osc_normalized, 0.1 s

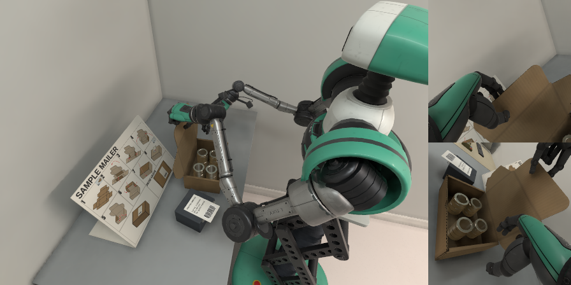R 492 -171 151, 19 10 -98, 40 90 17, 68, tips 14 5 124, 24 88 126, 6 88 126, -10 40 66, -22 39 59. L 551 8 296, 34 -17 -92, -92 11 -37, 31, tips 15 -24 125, 23 -70 126, 6 -69 125, -10 -40 66, -22 -39 60. Base. Camera 157 614 878, 28 -67 -69, -92 -40 2

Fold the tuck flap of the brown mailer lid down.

[0.000, 0.000, 0.000, 0.000, 0.000, 0.000, -0.42, 0.000, 0.000, 0.000, 0.000, 0.000, 0.000, 0.000, 0.000, 0.000, 0.000, 0.000, 0.000, 0.000, 0.000, 0.000, 0.000, 0.000, 0.000, 0.000, 0.000, 0.000, 0.57, 0.000, -0.006, 0.000, 0.000, 0.006, 0.000, 0.000, 0.006, 0.000, 0.000, 0.000, 0.000, 0.000, 0.000, 0.000, 0.000, 0.000, 0.000]
